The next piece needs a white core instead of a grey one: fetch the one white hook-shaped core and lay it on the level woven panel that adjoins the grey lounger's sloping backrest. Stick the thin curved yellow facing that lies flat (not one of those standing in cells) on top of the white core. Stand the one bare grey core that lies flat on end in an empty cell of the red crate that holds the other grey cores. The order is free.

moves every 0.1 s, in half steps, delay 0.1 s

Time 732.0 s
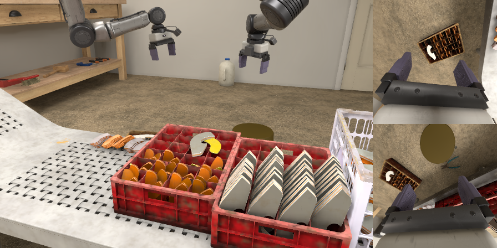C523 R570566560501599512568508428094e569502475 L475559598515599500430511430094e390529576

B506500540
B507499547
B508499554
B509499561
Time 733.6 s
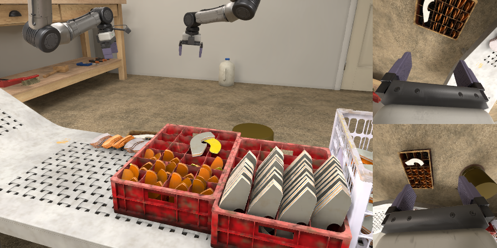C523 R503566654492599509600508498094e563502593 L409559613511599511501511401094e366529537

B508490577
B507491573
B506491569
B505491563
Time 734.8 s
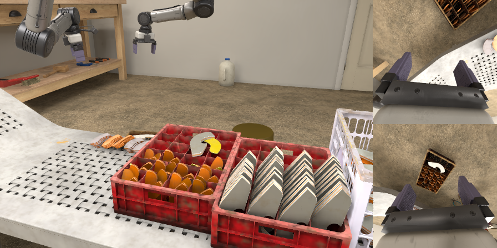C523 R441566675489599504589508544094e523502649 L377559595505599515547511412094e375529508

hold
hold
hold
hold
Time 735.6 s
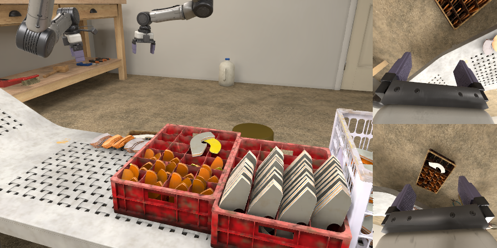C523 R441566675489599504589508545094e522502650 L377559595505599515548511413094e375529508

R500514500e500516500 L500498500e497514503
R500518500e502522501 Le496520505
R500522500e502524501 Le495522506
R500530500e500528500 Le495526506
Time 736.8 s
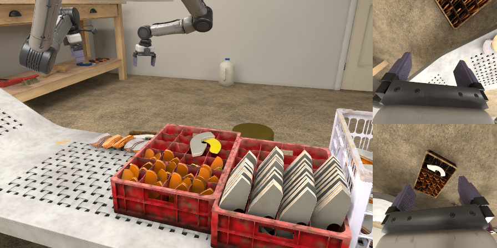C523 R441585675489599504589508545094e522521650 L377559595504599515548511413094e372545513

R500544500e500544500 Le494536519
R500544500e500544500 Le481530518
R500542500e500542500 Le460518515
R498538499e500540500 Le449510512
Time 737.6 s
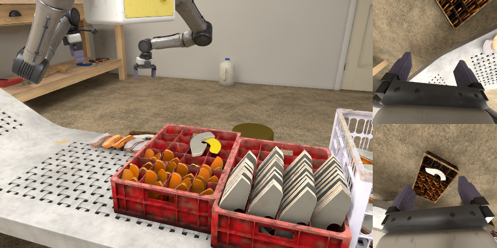C523 R440602675488599504589509545094e522538650 L377559595504599515548511413094e360554519

R500520500e500520500 Le480502504
R498514499e500514500
R498508499e500508500
hold
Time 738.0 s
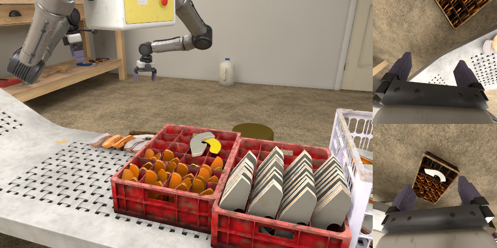C523 R440606675489599504589508545094e522542650 L377559595504599515548511413094e355555520

hold
R504510495497514503500
R506522487495530506500
R511536476491548509500
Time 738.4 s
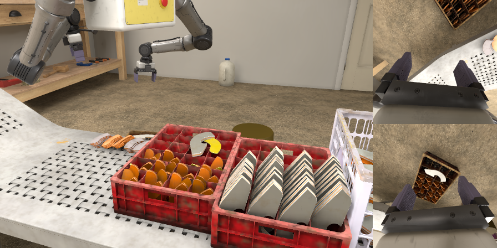C523 R441607674487599503591510539094e523544648 L377559595505599515548511413094e355555520

R515546467488562512500e514544430
R516552465487570514500e515550414
R516554464487572514500e511550408
R516552465489572515500e505546406
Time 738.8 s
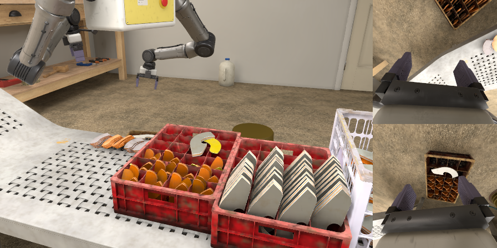C523 R444617668480598502598520495094e526553632 L377559595505599515548511413094e356555520

R517552468489572515500e501544402
R516552470487574514500e493540398 L500500500
R517552468486574516494e485538397
R517552468486572516500e479534396
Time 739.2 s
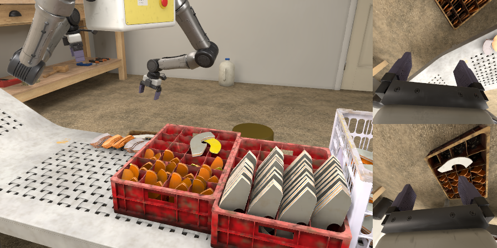C523 R447626662473596506583526450094e525560616 L377559595505599515548511413094e356555520

R517552468487572514460
R517552468487572514460
R517552468489572515460
R518552471489572515500e447520404
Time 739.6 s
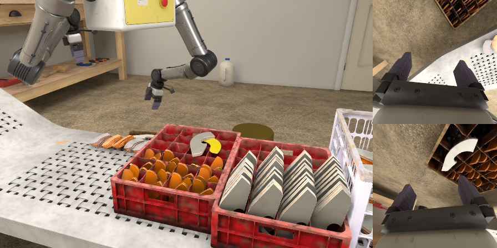C523 R450637656467594512543526413094e520566595 L377559595505599515548511413094e356555520

R518552471487572514460
R517552468487574514500
R517550468487574514500
R518552469487572514500
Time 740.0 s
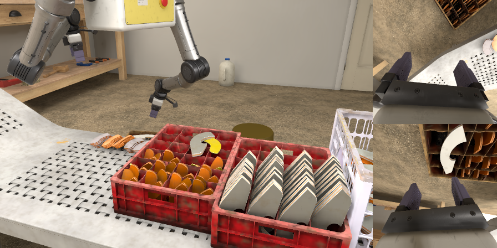C523 R455649648467591523483518403059e505570573 L377559595505599515548511413094e356555520

R520552470487572514500e424506444
R519550471487570514500e438504459
R518546471488564512500e465500475
R514536480491550509500e489500491
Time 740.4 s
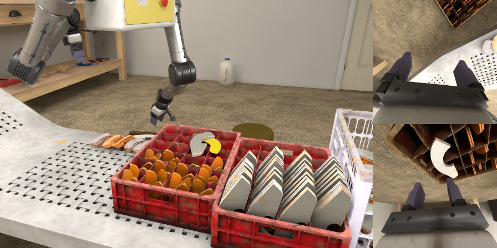C523 R458659643470591530441507420051e495571565 L377559595505599515548511413094e356555520

R512524488495534506500e497498497
hold
R503502499500506500500
hold
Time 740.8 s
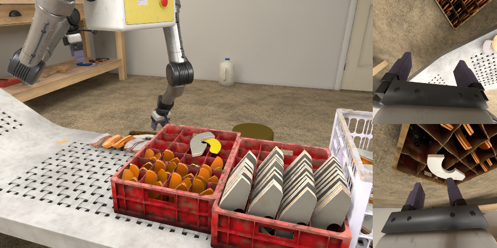C523 R461664639474591533422500438051e493571564 L377559595505599515548511413094e356555520

hold
R497514503
R492530507
R487546514
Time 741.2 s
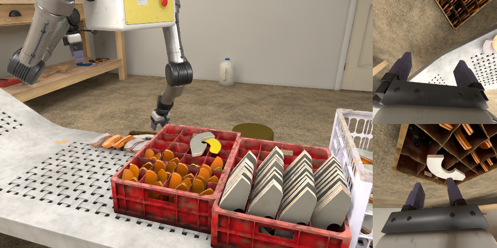C523 R460665639474591533421500439051e493571564 L377559595505599515548511413094e356555520

R484554517
R485552513
R490544508
R497534503
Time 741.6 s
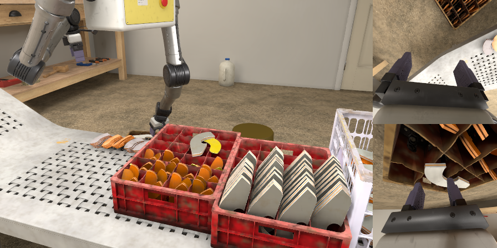C523 R457675642474591534421500439051e489574574 L377559595504599515548511413094e356555520

R501524498
R503512499
R500504500
hold
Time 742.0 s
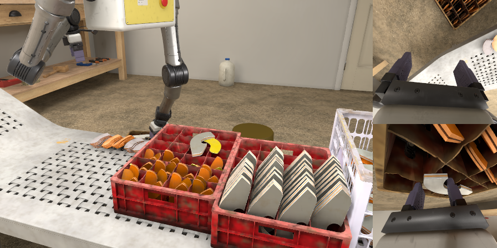C523 R457681643474591534421500439051e488575579 L377559595505599515548511413094e356555520

R498500499499500502491
hold
hold
hold
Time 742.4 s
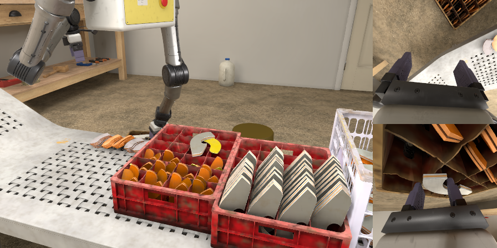C523 R457681643474591533421500439051e488575580 L377559595505599515548511413094e356555520

hold
hold
hold
R500500500500500500491
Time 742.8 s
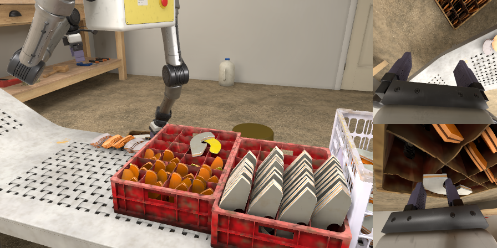C523 R457681643474591533421500439042e489575580 L377559595505599515548511413094e356555520

hold
hold
R500496500
R500478500500500500491
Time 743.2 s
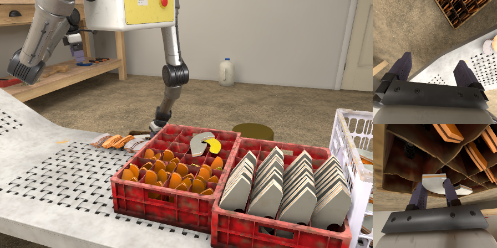C523 R457681643474591533421500439039e488575580 L377559595505599515548511413094e356555520

R500456500
R501428498
R501404498
R502392501e532478438
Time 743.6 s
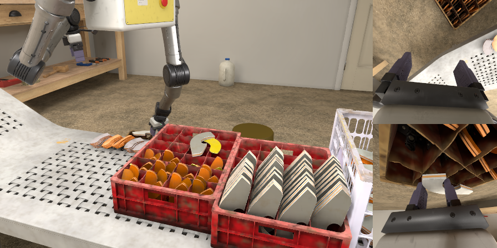C523 R457670643474591533421500438039e491573568 L377559595505599515548511413094e356555520

R501388503e548476456
R499388502e553476465
R499388502e555476476
R497388501e554478483
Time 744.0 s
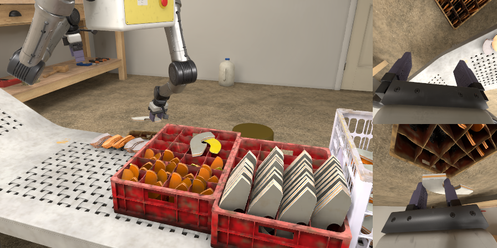C523 R457649643474591533421500439039e498569561 L377559595505599515548511413094e356555520

R498388499500498500500
R498390499
R497388501
R497388501
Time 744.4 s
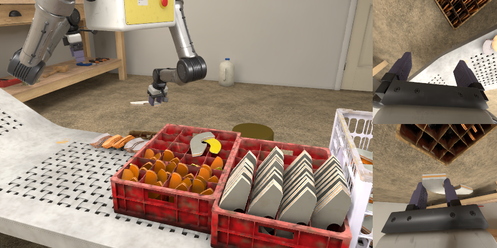C523 R457623642474591533421500438039e507564557 L377559595505599515548511413094e356555520

R499390502
R499392502
R499400502
R499422502e499504508
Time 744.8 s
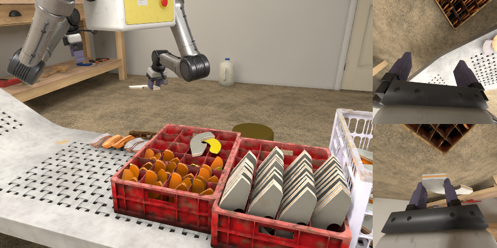C523 R457603643474591533421500438039e509563556 L377559595505599515548511413094e356555520

R499448502
R498474499
hold
hold
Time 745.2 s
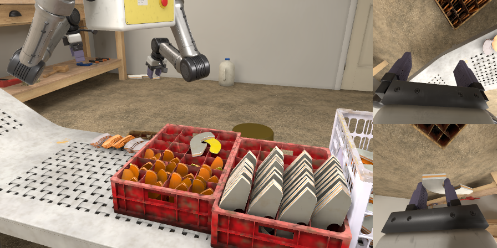C523 R457591643474591533422500438039e509564558 L377559595505599515548511413094e356555520

hold
B500500501
B500500504
B500499509
B500499514
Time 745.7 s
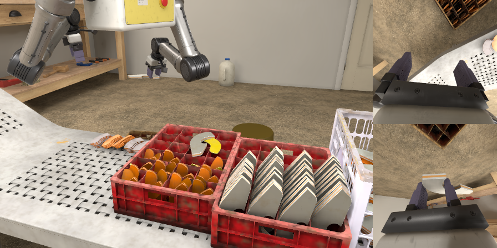C523 R456591643474591533422500437039e509564559 L377559594504599515548511413094e356555519

B500499519
B500498524
B501497529
B501497534
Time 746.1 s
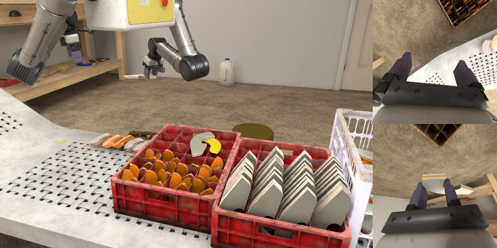C523 R450591643472591531426500433039e508564563 L374559590504599515553511416094e358555513

B501497539
B500496543
B500495547
B501495551
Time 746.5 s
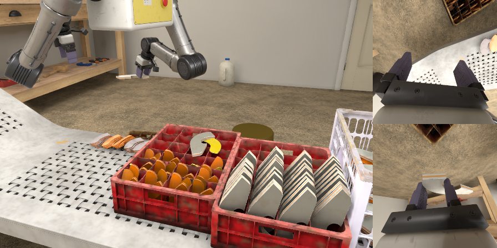C523 R440591644469591528433500426039e506564569 L369559584502599515561511422094e361555506

B501494555
B500493559
B500492563
B500491567
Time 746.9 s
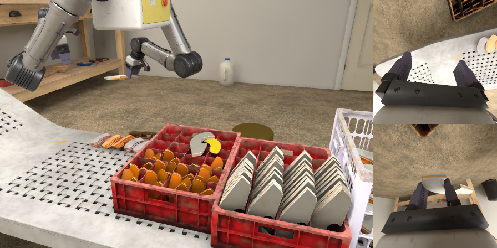C523 R425591643465591523445500416039e502564579 L365559572500599516573511432094e368555495

B499491570
B498490573
B497489576
R500500500 B497488579
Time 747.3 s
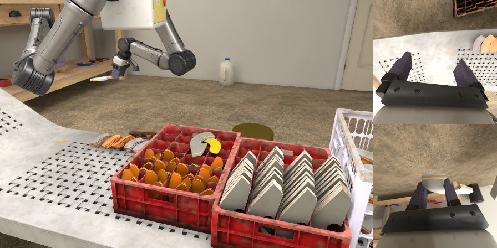C523 R405591638461591514466500406039e493564595 L362559555496599515586511451094e385555479

B496487581
B495487583
B494487585
B493487586
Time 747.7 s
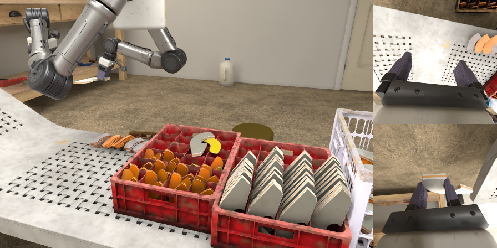C523 R389591631458591506486500401039e485564605 L364559541493599514595511469094e400555472

B492487588
B491487589
B490487590
B488488591
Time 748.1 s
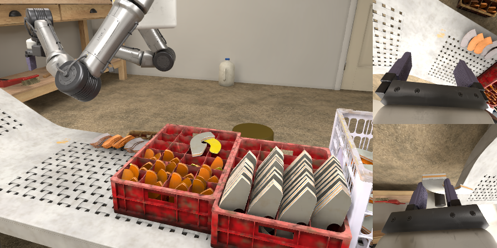C523 R373591617458591495511500401039e473564617 L372559524490599512599511494094e424555466

B487489591
B487489591
B487490590
B486491590
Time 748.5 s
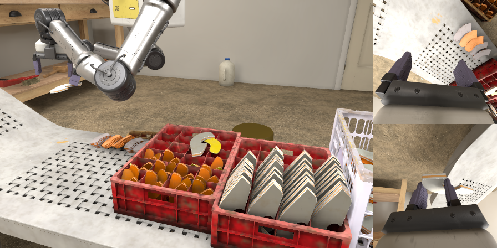C523 R363591599461591485537500407039e459564625 L386559509487599509597511520094e451555467

B486493589
B486494589
B486495587
B487495585
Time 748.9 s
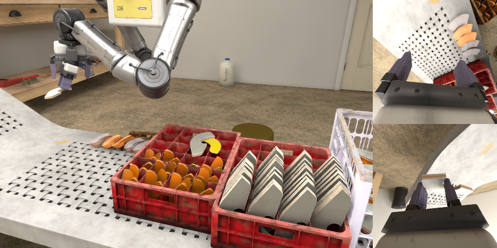C523 R360591579466591475560500420039e446564629 L405559498485599505589511545094e479555474

B487496583
B488498581
B488499579
B489500576
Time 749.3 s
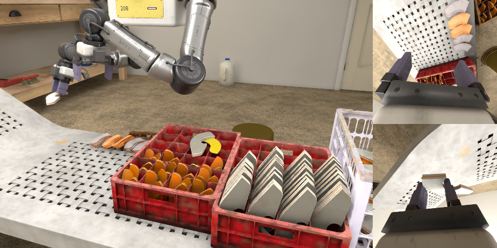C523 R363591557474591467579500439039e432564628 L429559491484599501573511567094e509555490

B490500573
B491500570
B492501567
B493502564
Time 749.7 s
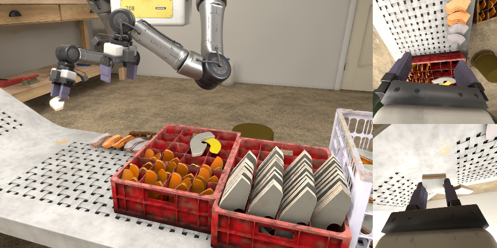C523 R370591542481591463589500454039e425564625 L447559489485599498560511580094e524555501

B493501560
B494501556
B495502552
B496502548
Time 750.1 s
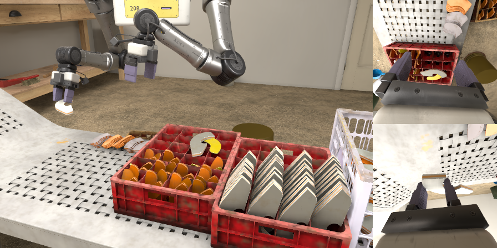C523 R380591528488591460596500471039e419564620 L464559490485599495545511589094e538555515

B496501543
B497501538
B498501534
B498501530
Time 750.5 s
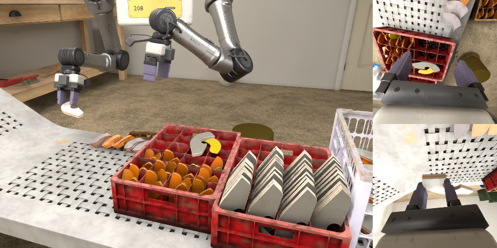C523 R389591518493591458599500485039e415564614 L478559492486599493532511594094e548555528

B499501525
B499501519
B499500514
B499500510
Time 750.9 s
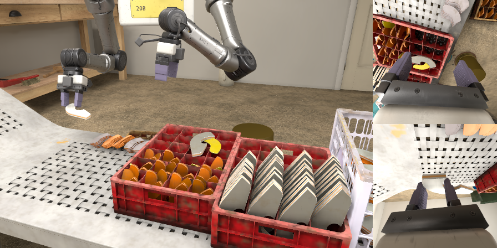C523 R393591514496591458600500491039e414564611 L484559494486599492526511596094e551555533

hold
hold
hold
R506510483500488500500
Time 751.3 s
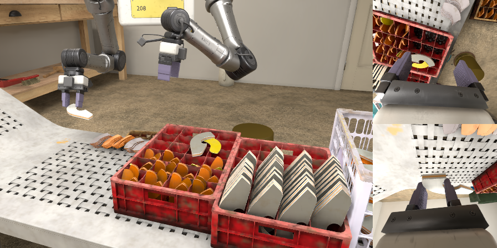C523 R394591513497591458600500493039e413564611 L485559494487599492524511596094e552555534

R511524466500476500500
R517538442500460500500
R523546425500448500500
R527550416500440500500
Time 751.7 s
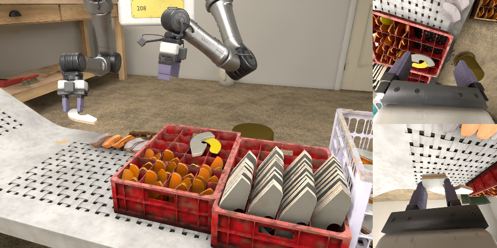C523 R397596507503591458600500508039e406566606 L486559494487599492524511596094e552555534

R531552413498440499500
R530554415499440497500e434518402
R529556417501438498500e442512395
R530558419500438500500e447506393
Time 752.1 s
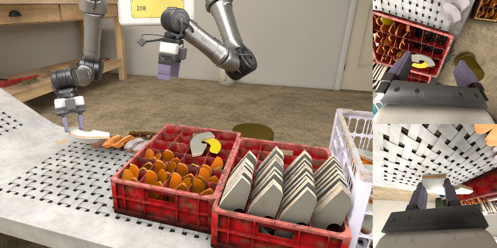C523 R403608487523591465584500554039e387571582 L485559494487599492524511596094e552555534

R526562422498438499500e456502393
R523566434498442499500
R519564449500450500500
R511554472500464500500
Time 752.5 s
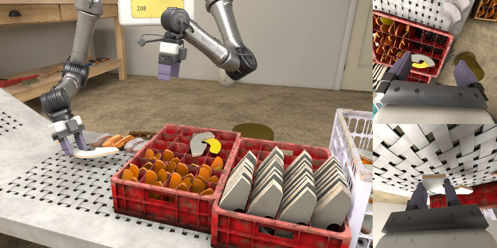C523 R408620473535591475558500582039e381572565 L485559494487599492524511596094e552555534

R505542489500478500500
R502530501
R501524503500498500513
hold
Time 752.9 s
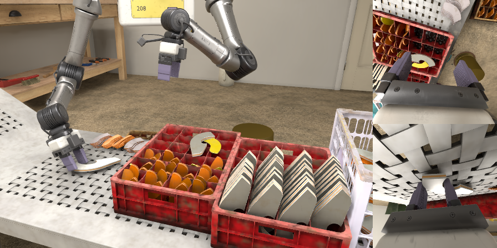C523 R410629469538591482541500591039e380571556 L485559494487599492524511596094e552555534

hold
hold
hold
hold
